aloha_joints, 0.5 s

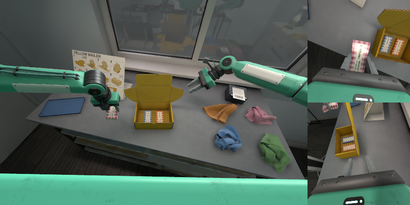R joints 82 52 -91 89 126 -59 -66, 633 -202 210, -1 70 -71, 100 -1 -2, 40. L joints 104 51 -115 127 79 -71 80, 485 217 193, 17 0 -99, 6 -100 1, 43. Torso joints 710. Base. Head 1 50. Camera 132 1 677, 64 1 -77, 2 -100 0
[1.818, 0.896, -2.015, 2.214, 1.371, -1.238, 1.397, 0.39, 1.428, 0.914, -1.596, 1.559, 2.204, -1.029, -1.154, 0.36, 0.710, 0.000, 0.000, 0.000, 0.017, 0.874]

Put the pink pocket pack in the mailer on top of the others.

[1.701, 0.526, -1.950, 1.999, 1.376, -1.214, 1.544, 0.39, 1.429, 0.916, -1.595, 1.562, 2.204, -1.028, -1.153, 0.36, 0.711, 0.000, 0.000, 0.000, 0.018, 0.874]
